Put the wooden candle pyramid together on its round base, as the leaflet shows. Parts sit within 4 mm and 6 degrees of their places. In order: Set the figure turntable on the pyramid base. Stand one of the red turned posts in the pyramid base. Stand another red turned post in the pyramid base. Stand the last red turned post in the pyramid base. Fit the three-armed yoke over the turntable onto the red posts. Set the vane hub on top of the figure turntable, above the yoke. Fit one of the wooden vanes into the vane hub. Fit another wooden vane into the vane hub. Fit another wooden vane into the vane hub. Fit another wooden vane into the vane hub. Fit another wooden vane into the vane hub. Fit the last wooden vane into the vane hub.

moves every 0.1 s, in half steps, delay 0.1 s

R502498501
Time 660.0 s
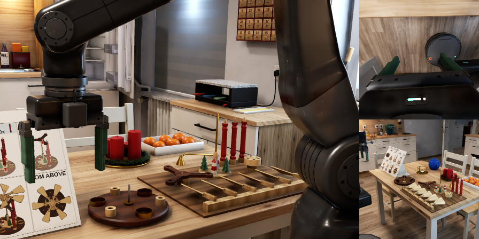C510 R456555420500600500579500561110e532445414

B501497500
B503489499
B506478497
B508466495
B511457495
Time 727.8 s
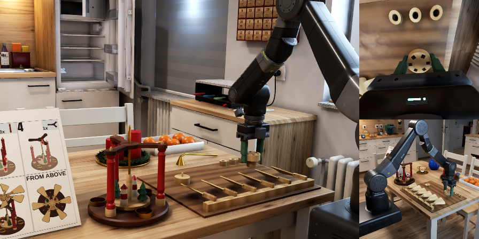C510 R565599607500600500583500555057e581471548

R451420450
R443426442500500500500
R437432436
R434438432
R431442431
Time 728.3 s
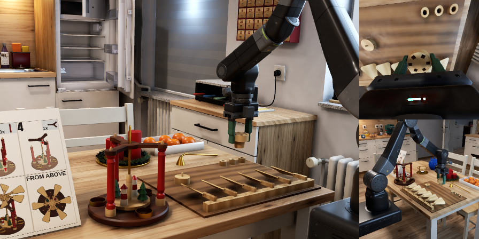C510 R551579592500600500583500555057e581459531

R431446431
R430450429
R429452430
R428452428
R428454428
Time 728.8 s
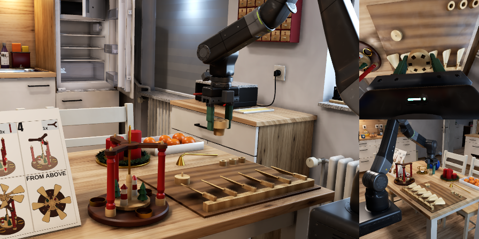C510 R531565574500600500583500555057e579453516

R428456428
R428460428
R427460426
R427460424
R427462424
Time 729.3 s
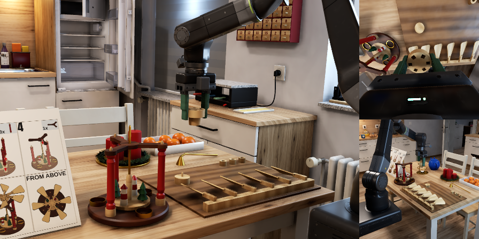C510 R511554554500600500583500555057e576451505

R425466426
R425468426
R425468425
R425470425498502501500
R427472424
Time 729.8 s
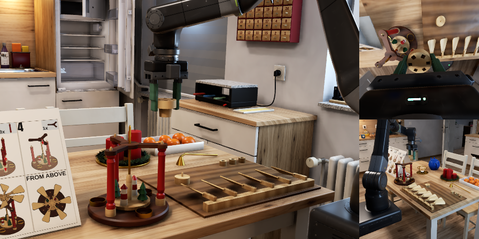C510 R490545534500600500583500555057e569453497

R427480424
R430486427
R445498443
R464508463
R484510482
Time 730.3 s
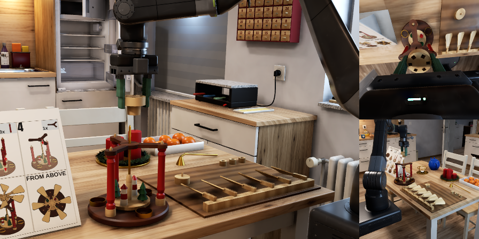C510 R472543516500600500584500555057e558459490

R496508495
hold
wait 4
R504496501
R506496500
hold
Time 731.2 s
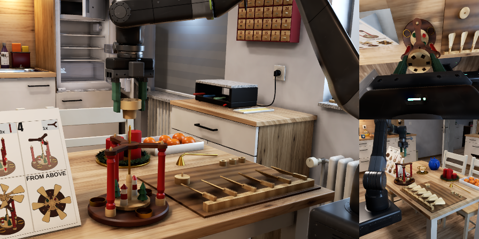C510 R471544515500600499584500555057e556460489

hold
hold
R502512499
R504524501
R502524501
R502516499
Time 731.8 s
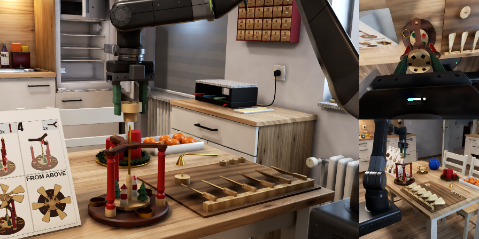C510 R471547515500600499584500555057e556460489

R504514499
R504516499
R502516499
R502518499
R504518499
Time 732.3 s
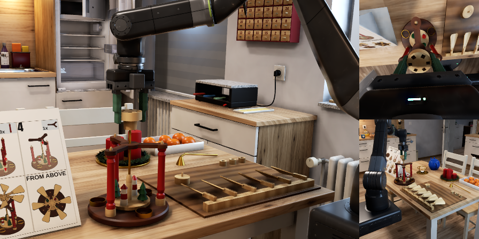C510 R471552515500600499584500555057e554462489

R504516501
R502508499
R502502499
hold
hold
R502500499502500499515
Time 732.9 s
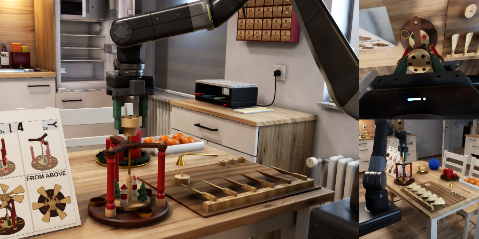C510 R471555515500600499584500555057e553462489

R502498499
hold
hold
hold
hold
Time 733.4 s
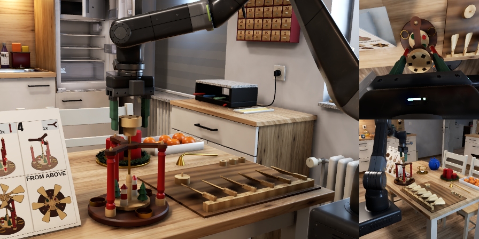C510 R471555515500600500584500555072e553462489

hold
R502478499
R508458500499500502495
R533446505
R559446509499500498493
R583460512499498498495
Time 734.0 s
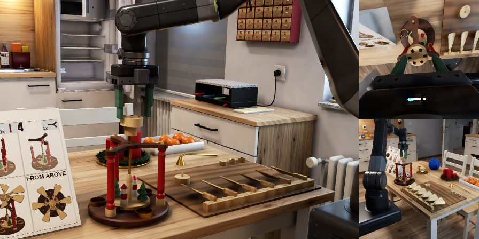C510 R475547516499600500584501555065e558459489

R598482514499498498493
R603502515498500499494
R600518514498500499493
R596534513499500498494
R589548513499500498494
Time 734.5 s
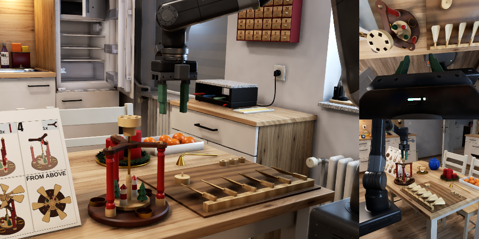C510 R500546520500600498583501555050e576448489

R581562511
R570572510499500498494
R557584510
R546590507498500499494
R537594505
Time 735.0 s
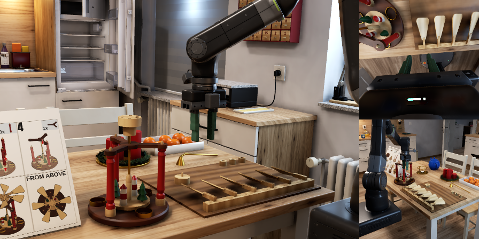C510 R519566522502600497583500555033e581446491

R528596504500500500495
R520598502500500500500
R513592500
R506572500
R504550501500500500500
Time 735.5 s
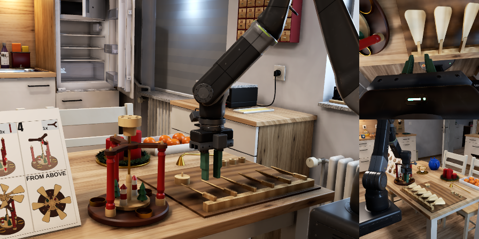C510 R524591523502600496583500555028e567454496

R504528501
R502512499500500500497
R502502499
hold
hold
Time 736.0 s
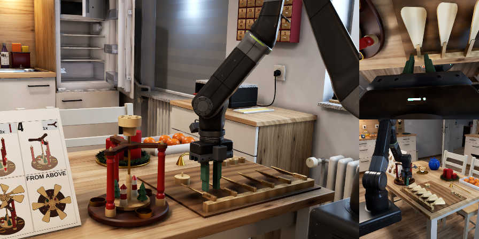C510 R525597523503600496583500555025e561458498

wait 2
R502512499
R500526500500498500495
R500530500
R502526499
R504514499
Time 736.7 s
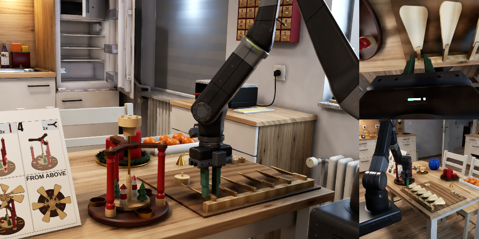C510 R524601523503600496583500556020e557461499

hold
hold
R502498499498500501493
hold
R502500501500500500495
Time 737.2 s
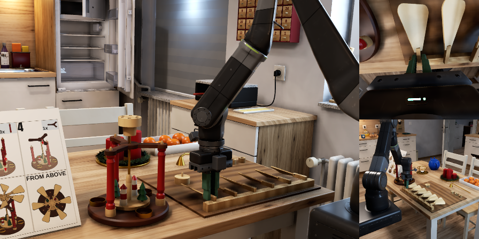C510 R524603523503600496583500556013e556462499

hold
R502498499500500500497
hold
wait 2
R502484501
R501466502
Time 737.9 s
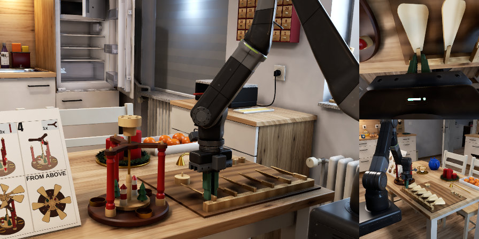C510 R524603523503600495583500556009e556462499

R502454499
R502450499501498502500
R498442499501486502500
R491432498501474502500
R481422499501468502500
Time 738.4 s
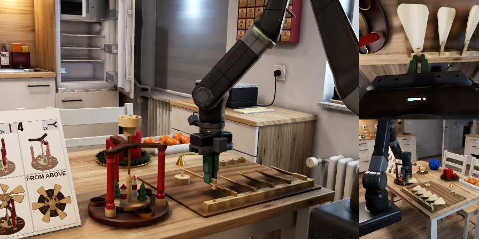C510 R524590523502600496579501562009e565455497

R470418503501464502500
R459422508500462500500
R452426513500464500500
R446432521501464502500
R441438526499462502500
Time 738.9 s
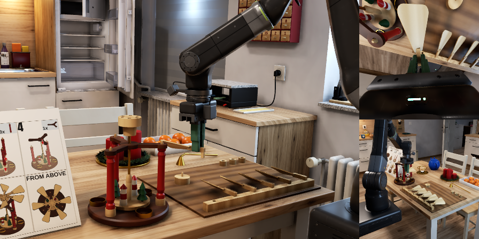C510 R513569525502600497554501584009e574450494

R439444533499462502500
R438446536501464502500
R438448536501464502500
R436450536501462502500
R433452533501462502500
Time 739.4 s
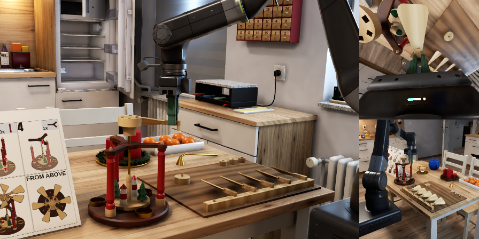C510 R496554534502600497522502598009e569453496

R428452526501464502500
R427454514502464501500
R428454497502462501500
R433458472501462502500
R441464451501464502500
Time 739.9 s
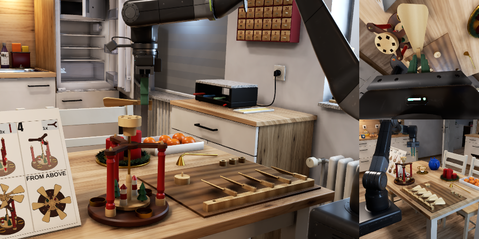C510 R476542538502600499486501599009e558460499

R454472432501464502500
R466480421501462502500
R475490418501464502500
R482498420501466502500
R489506435501474502500
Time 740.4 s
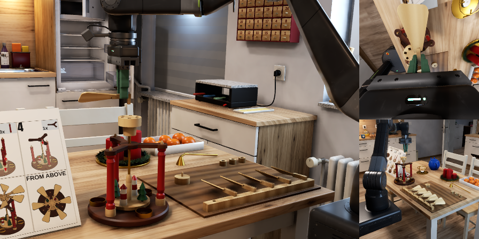C510 R465537518501600500454500589009e552463491

R495510456501482502500
R500510479
R502506493498498501500
hold
hold
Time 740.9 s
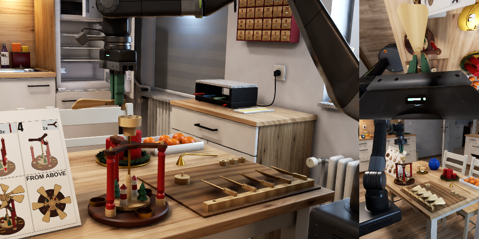C510 R464539510500600500444500583009e552463487

hold
R502510499500502500500
R500522500498502499500
R500522500498502499500
R502514501
R504512501
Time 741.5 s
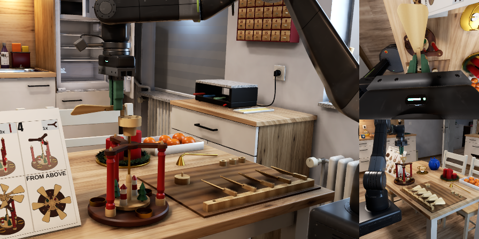C510 R463543510501600499445502584009e550465487

R504514499502498501500
R502516499
R503514497502498501500
R504510499
hold
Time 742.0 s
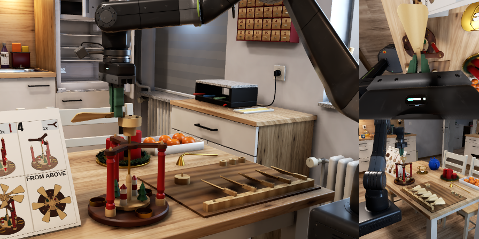C510 R463547510501600500445500583009e550465487

hold
R502498499500500500513
hold
R502496499
hold
hold
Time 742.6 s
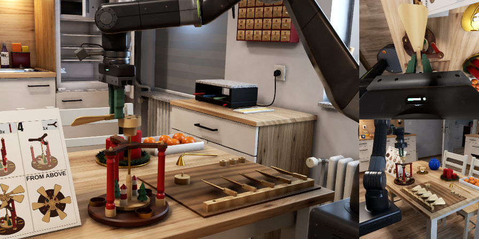C510 R463548510501600501444500583022e550465487

hold
hold
hold
hold
R504478499500502500500
R508458500500506500500
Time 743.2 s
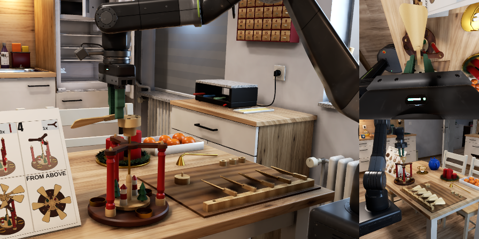C510 R463548510500600501444500583022e550465487

R527450506500516500500
R550456514500528500500
R571478520498536501500
R580502524498538499500
R581520526499536498500
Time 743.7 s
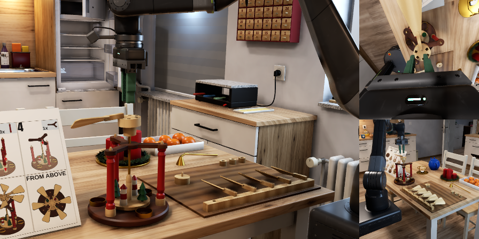C510 R472538513500600500461500592022e559458488

R578528524499536498500
R578532522500536500500
R578536522500536500500
R576540523499536498500
R573544522499536498503
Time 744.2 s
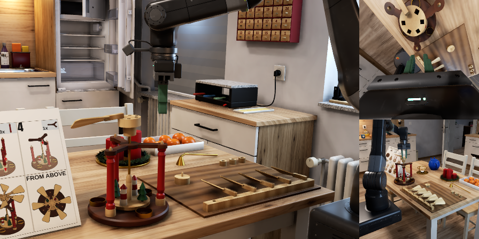C510 R493546519501600499494501600022e572450490

R571546520499536498500
R571546520499536498500
R569548521499538498500
R569552521499538498500
R567554520499536498500
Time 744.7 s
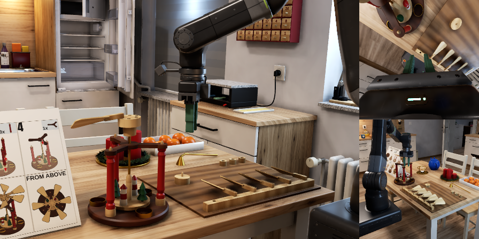C510 R512559525502600497528502596025e579447492

R564556518501536498500
R562558519501536498500
R560560517499536498500
R557564516500536500500
R553566515500536500500
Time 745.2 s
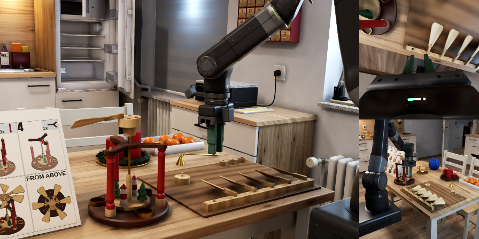C510 R528575530503600496559501581025e579448496

R546570513499536498500
R536570510501534498500
R525558505501526498500
R513542502500516500500
R507526502500508500500
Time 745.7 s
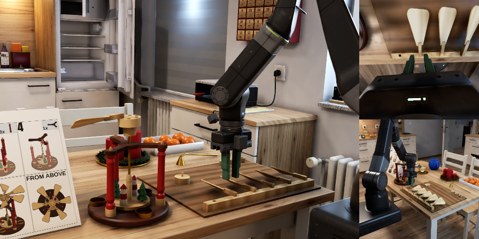C510 R539593533503600496581500559025e570454503

R502512501
hold
hold
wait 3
R499500498
hold
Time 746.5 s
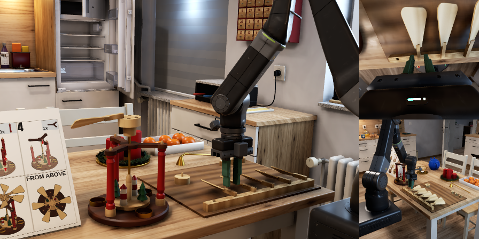C510 R540597533503600496583500556025e567456505

hold
hold
R502512499500500500497
R502526499500500500495
R502530499
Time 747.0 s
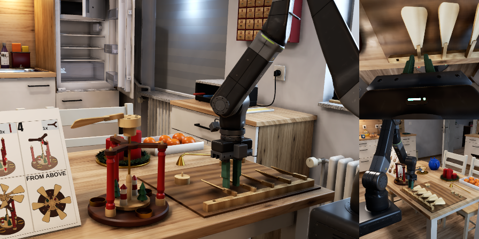C510 R539599533503600496583500556025e566456505

R502526499
R502514499
hold
hold
R502500499500500500493
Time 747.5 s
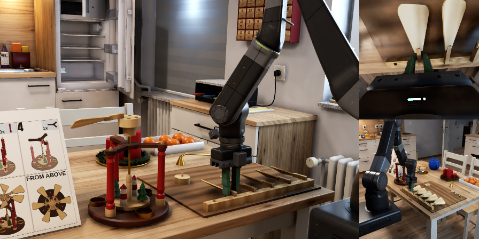C510 R539603533503600496583500556020e562460507

R502500499
R502498499500500500495
hold
R502498499501500502497
hold
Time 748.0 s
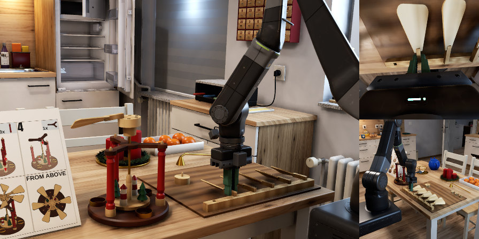C510 R539603533503600496583500556009e562460507

hold
hold
R500484500
R500466500
R502454499
R500448500
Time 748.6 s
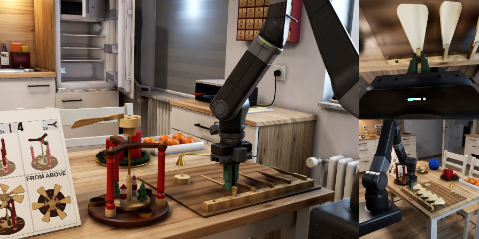C510 R539599533502600496583500556009e564458506

R491434498502506499500
R480418498501512498500
R465410494501516498500
R450408492502516499500
R438410489502516499500
